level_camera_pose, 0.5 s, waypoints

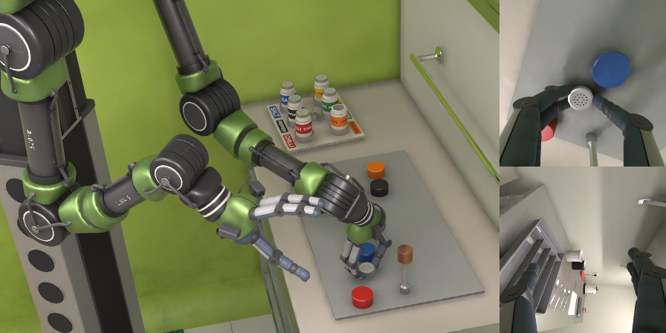R 4 841 1000, 91 20 -36, 19 -98 -8, 126, tips 0 -75 146, 12 74 147, -12 74 147. L 131 1217 1348, 0 100 0, 85 0 52, 28, tips 0 22 144, 12 -23 146, -12 -24 146. Base. Camera 1246, -6 57 82, 99 10 0
R501710500591520464519402492126t500500500i500500500m500500500 L533804587500600500585500552028t500500500i500500500m500500500 B500500500

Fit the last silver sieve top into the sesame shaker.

L533799588500600500585500553011t500465481i500532486m500534485
